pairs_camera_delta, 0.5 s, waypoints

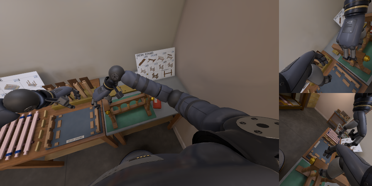R -202 67 584, -4 58 81, -92 29 -26, 44, tips 15 17 125, 24 76 125, 6 77 125, -10 41 65, -22 39 59. L -336 46 530, 0 56 83, -5 83 -56, 38, tips 15 -20 124, 24 -73 125, 7 -73 125, -10 -40 66, -21 -39 59. Base. Head -18 55. Camera 809, 0 -57 -82

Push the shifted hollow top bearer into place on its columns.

R: position x=+0 y=+21 z=+31 grip=-1 thumb thumb_x=+0 thumb_y=+0 thumb_z=+0 index index_x=+0 index_y=+0 index_z=+0 middle middle_x=+0 middle_y=-1 middle_z=+0 ring ring_x=+0 ring_y=+0 ring_z=+0 little little_x=+0 little_y=+0 little_z=+0 | L: position x=+0 y=+0 z=+0 grip=-1 thumb thumb_x=+0 thumb_y=+0 thumb_z=+0 index index_x=+0 index_y=+0 index_z=+0 middle middle_x=+0 middle_y=+0 middle_z=+0 ring ring_x=+0 ring_y=+0 ring_z=+0 little little_x=-1 little_y=+0 little_z=+0 | base forward=+0 left=+0 turn_left=+0.0 | head pan=+0.1 tilt=+0.0
